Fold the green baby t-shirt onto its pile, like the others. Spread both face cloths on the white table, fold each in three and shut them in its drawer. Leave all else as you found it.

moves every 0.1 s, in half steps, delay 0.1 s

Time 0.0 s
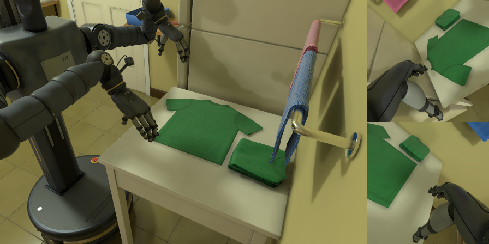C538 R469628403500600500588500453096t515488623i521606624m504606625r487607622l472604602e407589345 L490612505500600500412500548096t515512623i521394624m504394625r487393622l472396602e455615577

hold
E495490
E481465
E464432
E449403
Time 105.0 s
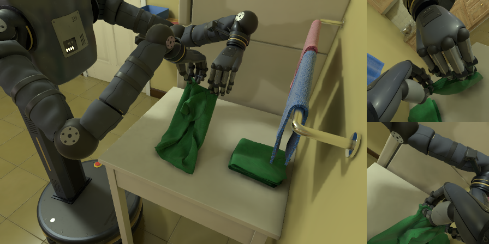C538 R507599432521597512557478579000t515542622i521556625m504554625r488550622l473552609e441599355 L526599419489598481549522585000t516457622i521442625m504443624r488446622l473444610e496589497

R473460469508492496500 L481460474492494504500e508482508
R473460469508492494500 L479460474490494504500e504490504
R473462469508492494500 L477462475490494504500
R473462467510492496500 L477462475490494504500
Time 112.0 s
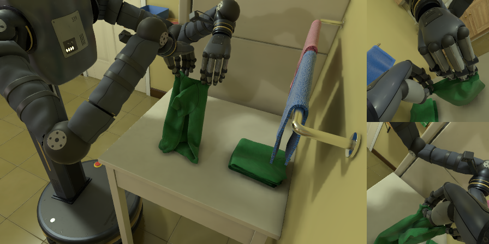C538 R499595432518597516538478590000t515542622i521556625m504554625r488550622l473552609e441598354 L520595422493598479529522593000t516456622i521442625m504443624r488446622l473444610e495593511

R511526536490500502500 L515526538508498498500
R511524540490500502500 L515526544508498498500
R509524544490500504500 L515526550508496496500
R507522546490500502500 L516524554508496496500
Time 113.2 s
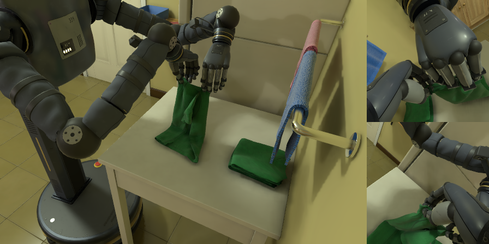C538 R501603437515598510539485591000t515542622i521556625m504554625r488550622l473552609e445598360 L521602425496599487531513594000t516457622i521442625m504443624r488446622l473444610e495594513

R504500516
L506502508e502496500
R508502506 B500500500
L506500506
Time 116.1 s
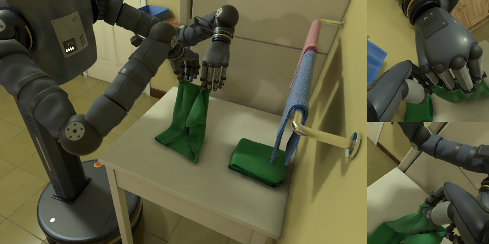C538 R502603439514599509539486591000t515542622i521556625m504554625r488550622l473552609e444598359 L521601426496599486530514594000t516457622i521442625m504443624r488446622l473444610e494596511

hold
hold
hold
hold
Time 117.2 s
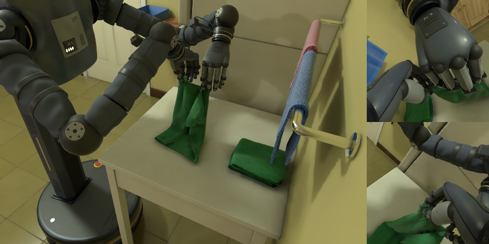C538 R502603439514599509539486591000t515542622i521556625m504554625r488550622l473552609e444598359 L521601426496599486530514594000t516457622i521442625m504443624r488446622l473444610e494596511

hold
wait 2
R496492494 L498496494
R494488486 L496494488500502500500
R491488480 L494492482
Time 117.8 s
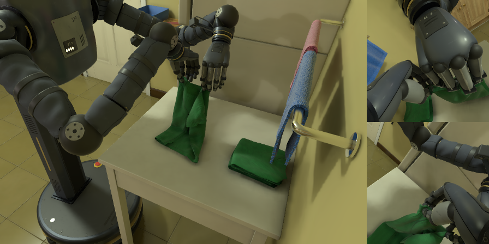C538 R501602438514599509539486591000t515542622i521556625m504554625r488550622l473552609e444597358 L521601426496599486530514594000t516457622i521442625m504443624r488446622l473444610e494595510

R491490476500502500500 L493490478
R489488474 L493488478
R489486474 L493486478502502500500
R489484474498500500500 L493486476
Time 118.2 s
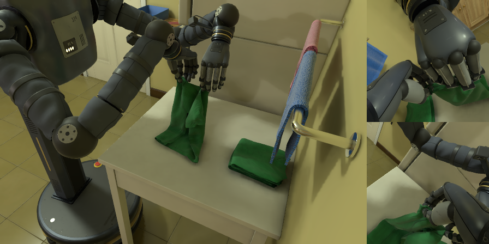C538 R500600433515599509539486591000t515542622i521556625m504554625r488550622l473552609e442597355 L520599422496599487531514594000t516457622i521442625m504443624r488446622l473444610e495594507

R489484472498502500500 L491486476500502500500
R487482470 L491484474
R487480468498502500500 L491482472500502498500
R487480468 L491482472502502498500
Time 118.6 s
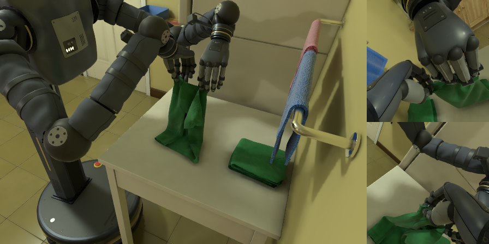C538 R497596426515599508540487591000t515542622i521556625m504554625r488550622l473552609e439594350 L518596416496599487533513594000t516457622i521442625m504443624r488446622l473444610e496590500

R487478468 L489480470502502500500
R487476468 L489480470500502500500
R487476468500502500500 L489478470498502500500
R487474470502502500500 L489474470496502502500
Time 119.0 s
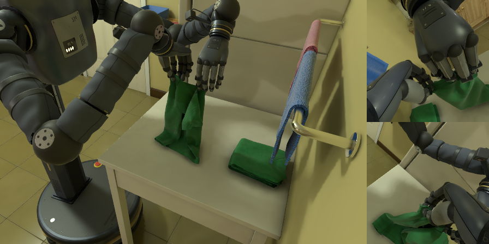C538 R495592420515599507541487590000t515542622i521556625m504554625r488550622l473552609e437593347 L516592410496599488534512593000t516457622i521442625m504443624r488446622l473444610e496588496

R487470468504502500500 L489470470
R489468468 L491468470496502500500
R489468470502500498500 L489468468496502500500
R489468472504500498500 L489466468
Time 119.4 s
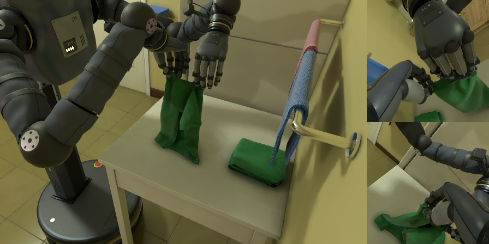C538 R492584412516598509542485590000t515542622i521556625m504554625r488550622l473552609e433590342 L513585403495599486536515592000t516457622i521442625m504443624r488446622l473444610e496582488

R487468470504502498500 L489468470496500502500
R487470470 L487468470494502502500
R489470470502502498500 L489470470
R489474472504500498500 L487474470496502500500
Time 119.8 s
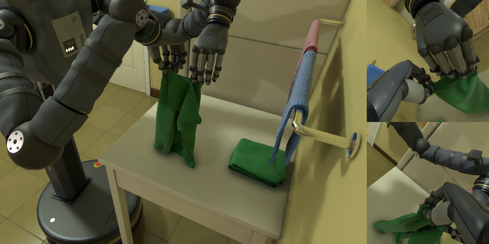C538 R489578406518598511543482589000t515542622i521556625m504554625r488550622l473552609e430587338 L511578396493598483537518591000t516456622i521442625m504443624r488446622l473444610e496577482

R487478470504500500500 L487478470
R487482470504502500500 L487480468496500502500
R485486470 L487484468496500502500e498480484
R485488470502500498500 L487490470e502472494
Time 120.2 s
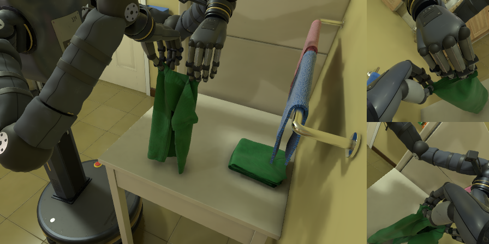C538 R487573399519597514543479588000t515542622i521556625m504554625r488550622l473552609e426586335 L508573389492598481537521591000t516456622i521442625m504443624r488446622l473444610e495573477

R485490470502500498500 L485490472496502500500e504470494
R485490472 L485490472e500476494
R485492472502500500500 L487492472496500502500e500478494
R487494472504502500500 L487492472496500502500e500476490
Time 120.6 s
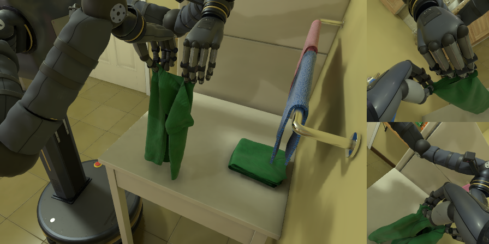C538 R484571393520597515543478587000t515542622i521556625m504554625r488550622l473552609e421586332 L505571382491597479538523590000t516456622i521442625m504443624r488446622l473444610e495568476

R487496474 L487496474e498480490
R487494476502500498500 L487496476498502500500e496484488
R487496478 L489496478e496482488
R490498482502500500500 L489496480496500500500e498488490
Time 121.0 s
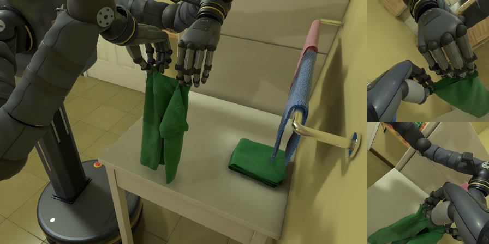C538 R481570387521596517544475587000t515542622i521556625m504554625r488550622l473552609e417586330 L502570377490597478538524589000t516456622i521442625m504443624r488446622l473444610e494563474

R492498484502500500500 L492498484e500490494
R494498490 L496500490
hold
hold
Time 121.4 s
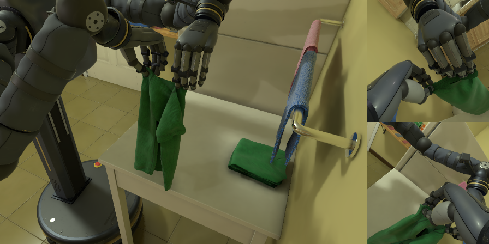C538 R480569384521596518544474586000t515542622i521556625m504554625r488550622l473552609e415587329 L501570373490597476538526589000t516456622i521442625m504443624r488446622l473444610e493562473

R500500502
L500500502
hold
hold
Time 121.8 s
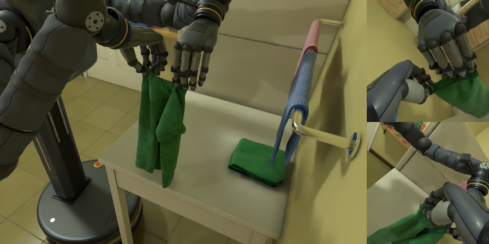C538 R480569385521596518544474586000t515542622i521556625m504554625r488550622l473552609e415587329 L501570373490597476538526589000t516456622i521442625m504443624r488446622l473444610e494562473

hold
hold
hold
hold
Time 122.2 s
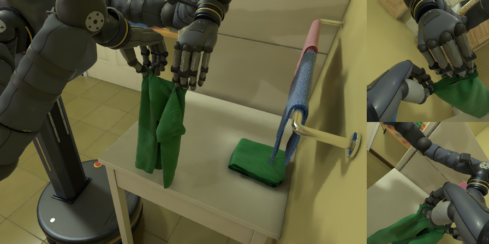C538 R480569384521596518544474586000t515542622i521556625m504554625r488550622l473552609e415587329 L501570373490597476538526589000t516456622i521442625m504443624r488446622l473444610e494562473

R502508502 L502506502
R504516506498500500500 L504514506502502500500e504496506
R506522508496500502500 L506520508504502500500e506492508
R508524510 L506522510504502500500e504498508
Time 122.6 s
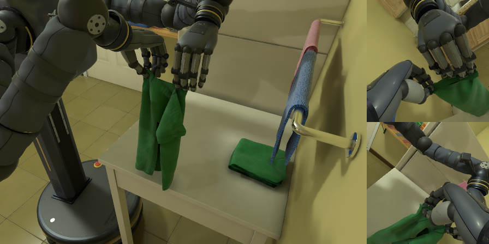C538 R480571385521596517544475586000t515542622i521556625m504554625r488550622l473552609e414587329 L501571374490597477539525589000t516456622i521442625m504443624r488446622l473444610e494562474

R508524512498500502500 L508526512504502498500e506500512
R508526514496502502500 L508526514504502498500e508498516
R508528518496502502500 L508526516504502498500e506500516
R511528520496500502500 L510528518504500498500
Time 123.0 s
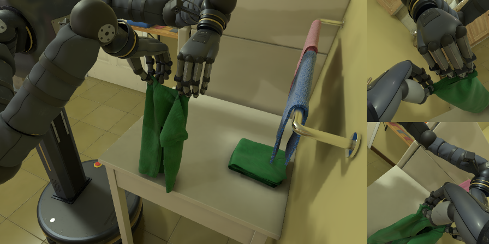C538 R482577387519597515544478587000t515542622i521556625m504554625r488550622l473552609e415589330 L503577376491598480540522589000t516456622i521442625m504443624r488446622l473444610e495562477

R511528520494500502500 L511528520504500498500
R513528522 L511528520504500498500
R513528524496500502500 L513528522506500498500
R513526524496500502500 L513528522
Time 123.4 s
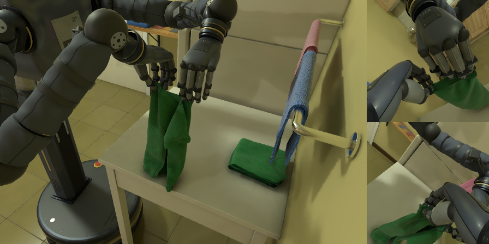C538 R485584392518598511545482587000t515542622i521556625m504554625r488550622l473552609e418592332 L505584381493598483541518589000t516456622i521442625m504443624r488446622l473444610e497565481

R513524524496502502500 L513524522504500498500
R511522522496502502500 L513522522504500498500
R511518522496500502500 L511520520504500498500
R511516520496500502500 L509518520504500498500
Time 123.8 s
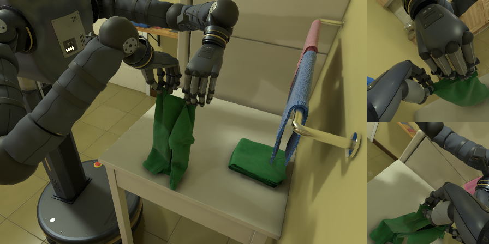C538 R487589396516598508546485588000t515542622i521556625m504554625r488550622l473552609e420593334 L508589385494599486541515590000t516457622i521442625m504443624r488446622l473444610e497567484

R508514518 L508514518504500500500
R506510516498500500500 L508510514
R504506510 L504506508502500498500
hold
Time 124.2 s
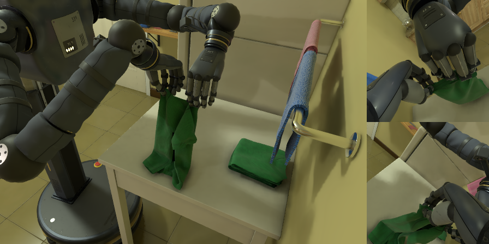C538 R489592400515599506546488588000t515542622i521556625m504554625r488550622l473552609e423594337 L510592390494599489541513590000t516457622i521442625m504443624r488446622l473444610e498568486

L500498500500500500500
hold
hold
hold
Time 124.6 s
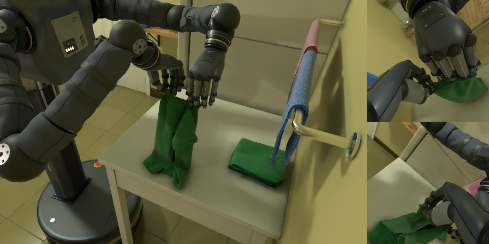C538 R489592401515599506546488588000t515542622i521556625m504554625r488550622l473552609e423594337 L510592390495599489541512590000t516457622i521442625m504443624r488446622l473444610e498568486

hold
R498498498 L498500496 B500500501
R498498496 B500500504
R496500494500502500500 L496500494500502500500 B500500508
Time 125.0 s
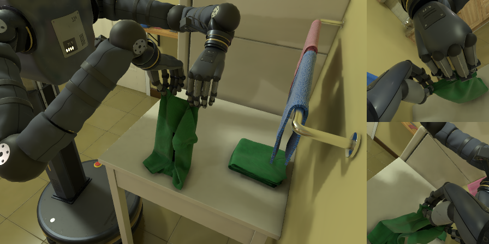C538 R489592401515599506546488588000t515542622i521556625m504554625r488550622l473552609e424594337 L510592389495599489541512590000t516457622i521442625m504443624r488446622l473444610e498568486

R496500494 L496500492 B500500513
R494500492500502500500 L494498490500504500500 B500500516
R492500488500504500500 L490498486500504500500 B500500518
R488500482500506500500 L486500478500504500500 B500500519
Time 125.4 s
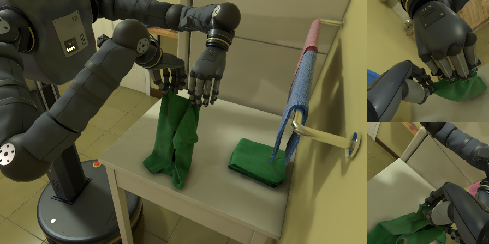C538 R491592403515599506544488589000t515542622i521556625m504554625r488550622l473552609e427594337 L512592392495599489539512591000t516457622i521442625m504443624r488446622l473444610e496568489

R487500478500506500500 L485500472500506500500 B500500520
R485500473500506500500 L483500469500508500500 B500500521
R485498473500508500500 L484500469500508500500 B500500522
R486500475500508500500 L484500469500506500500e490490469 B500500521
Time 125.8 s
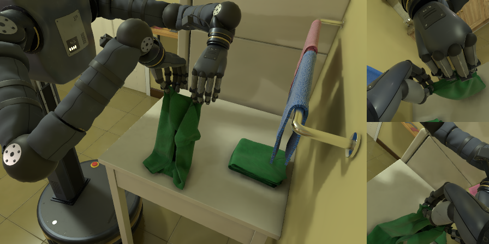C538 R492592404515599507543487589000t515542622i521556625m504554625r488550622l473552609e429594336 L512592394495599489538512592000t516457622i521442625m504443624r488446622l473444610e492567488

R484500475500508500500 L483498466500506500500e489488467 B500500519
R485500472500506502500 L481498466500508498500e488492465 B500500517
R485500474500506502500 L482500468500508498500e488496466 B500500514
R487498476500506500500 L486500472498506500500e491494475 B500500511
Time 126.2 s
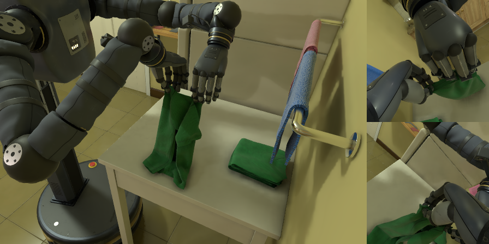C538 R492592405514599507543488590000t515542622i521556625m504554625r488550622l473552609e429593335 L513592394495599489538512592000t516457622i521442625m504443624r488446622l473444610e488565486

R489500480500506500500 L489500478500504500500 B500500507
R490500484498504500500 L490498482500504500500 B500500504
R492500489498504500500 L490498484500504500500
R495500491 L494500487
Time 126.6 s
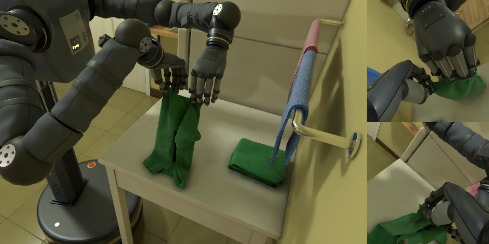C538 R491592403515599506544488589000t515542622i521556625m504554625r488550622l473552609e428592333 L512592392495599489539512591000t516457622i521442625m504443624r488446622l473444610e487564484

R497500493 L495500491500502500500
hold
R498498500
hold
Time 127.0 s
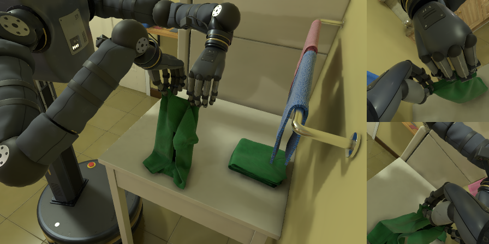C538 R490592401515599506545488588000t515542622i521556625m504554625r488550622l473552609e426592332 L510592390495599489541512591000t516457622i521442625m504443624r488446622l473444610e486564482

hold
hold
hold
hold
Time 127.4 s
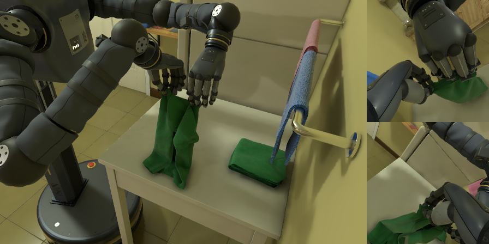C538 R490592401515599506545488588000t515542622i521556625m504554625r488550622l473552609e426592332 L510592390495599489541512591000t516457622i521442625m504443624r488446622l473444610e486564482

R503508509 L503508507
R508516515498500502500 L506516513502500498500e504504515
R511520520 L511520520e509494518
R513522522498500502500 L513522522502500498500e509494520
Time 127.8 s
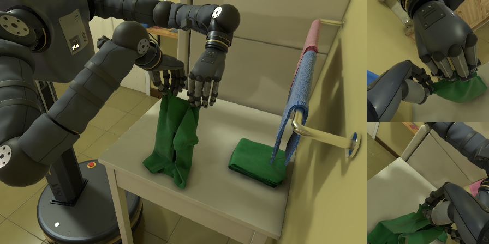C538 R491594403514599505545489588000t515542622i521556625m504554625r488550622l473552609e428593334 L511594392495599490541511591000t516457622i521442625m504443624r488446622l473444610e487564484

R512526524498502502500 L512526524502500498500e509500520
R512530528496502501500 L512530524504502499500e505496519
R513534530 L516534529e506496523
R517534531496500501500 L516532529504500499500e507496521
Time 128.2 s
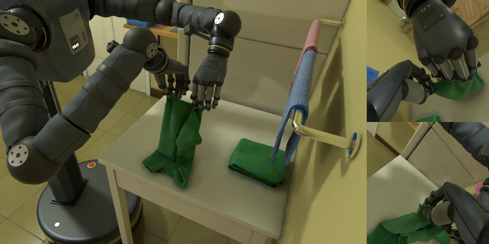C538 R493600408513599502546492588000t515542622i521556625m504554625r488550622l473552609e431595337 L514600397496600492541509591000t516457622i521442625m504443624r488446622l473444610e488563488

R517534531496500501500 L517534531e506502523
R517534533496500501500 L517536531504502499500e503508517
R517536533 L517538533505502497500
R517536533496502501500 L515536531505500497500
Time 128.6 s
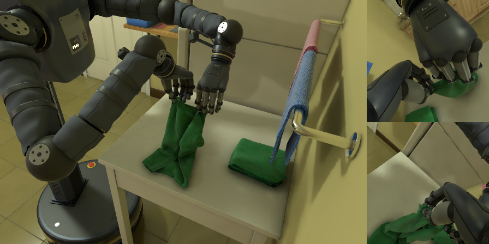C538 R498608415512599499546495588000t515542622i521556625m504554625r488550622l473552609e437600343 L518608404498600495542505591000t516457622i521442625m504443624r488446622l473444610e490565493

R515536533495502503500 L515536531504500499500
R515534533 L516534529504500499500
R515532531498500502500 L516532529
R514530526496500501500 L514530526504500499500
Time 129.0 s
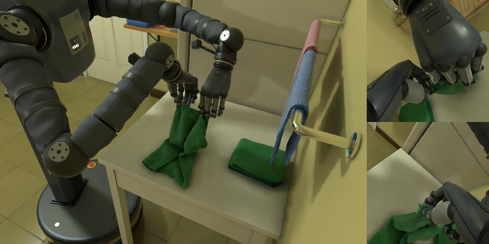C538 R501616422510599497547498588000t515542622i521556625m504554625r488550622l473552609e440603347 L521616410499600498542502591000t516457622i521442625m504443624r488446622l473444610e490568496

R512526524 L512528524504502499500
R511524522498500500500 L511524520503502496500
R509522520498500500500 L511522518502500498500
R507518517498502502500 L508518515502500498500
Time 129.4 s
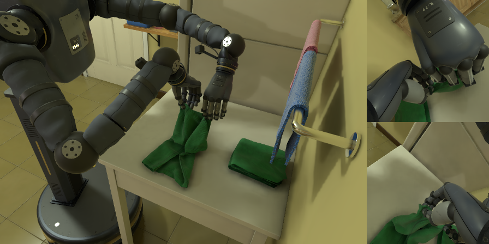C538 R504622427509599494547501588000t515542622i521556625m504554625r488550622l473552609e444606353 L525622416501600501543499590000t516457622i521442625m504443624r488446622l473444610e490571499

R504510511 L505510509
hold
hold
hold
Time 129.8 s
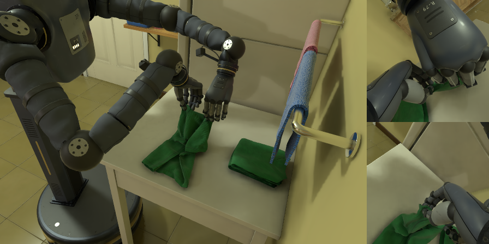C538 R505624429508599494548502588000t515542622i521556625m504554625r488550622l473552609e445606355 L526624418501600501543498590000t516457622i521442625m504443624r488446622l473444610e490572499

hold
R503506507 L503506507
R506512513 L506512513
R507516517 L509516518
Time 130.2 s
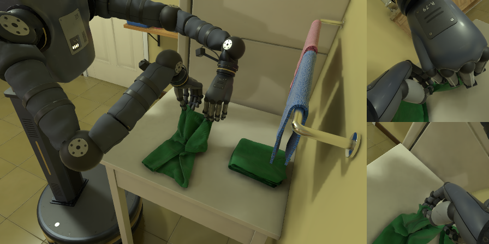C538 R505625430508599494548502588000t515542622i521556625m504554625r488550622l473552609e445607356 L526625419501600502543498590000t516457622i521442625m504443624r488446622l473444610e490572500

R509516520 L511516520
R511520520498498500500 L511520522
R513522522 L512522524
R514522526 L514524526502500500500
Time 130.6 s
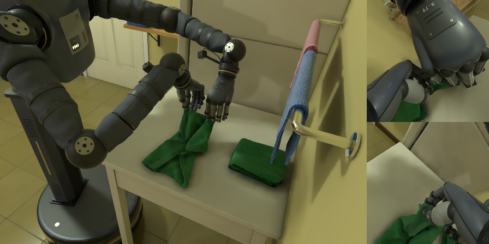C538 R507629433508599493547502588000t515542622i521556625m504554625r488550622l473552609e446608358 L528629422501600502543498590000t516457622i521442625m504443624r488446622l473444610e490574502

R514524526 L514524526
R514526528 L514526526
R514528528 L514526528
R516528529 L516528529
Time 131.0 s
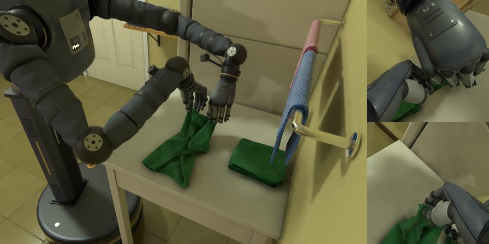C538 R511635440508599493547503588000t515542622i521556625m504554625r488550622l473552609e449610365 L532635429501600502543498590000t516457622i521442625m504443624r488446622l473444610e490578504

R515528531498500500500 L516528529
R515528531 L515528531
R515526531 L515528531502500498500
R515526531 L515526531
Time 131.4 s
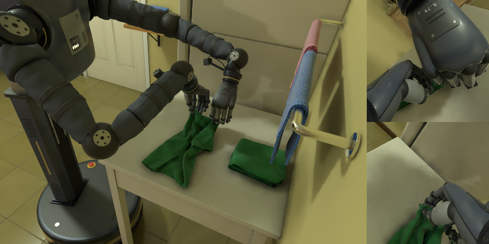C538 R515641447508599492547504588000t515542622i521556625m504554625r488550622l473552609e451612372 L535641436501600502543497590000t516457622i521442625m504443624r488446622l473444610e489581505

R515524531 L515524531
R516522529 L517524531
R514522526 L514524526
R509522520 L509522518
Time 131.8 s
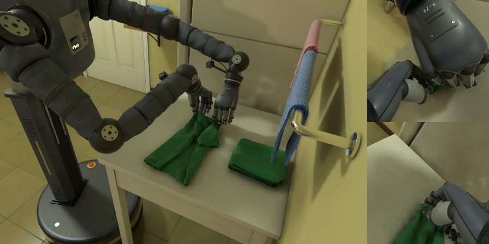C538 R518646453508599492547504588000t515542622i521556625m504554625r488550622l473552609e453613377 L538646442501600503543497590000t516457622i521442625m504443624r488446622l473444610e489583505

R504520511 L504520511
R502520502504500499500 L503520505496500501500
R500518500507500497500 L502518502493500503500
R500512500505500497500 L500512500
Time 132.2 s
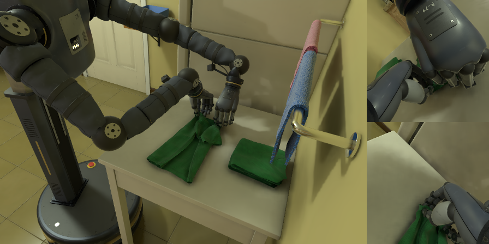C538 R519651455508599494547502588000t515542622i521556625m504554625r488550622l473552609e452615379 L540651445500600501543499590000t516457622i521442625m504443624r488446622l473444610e488585503

hold
hold
hold
hold
Rt502511496i499491497m500497498r500501500
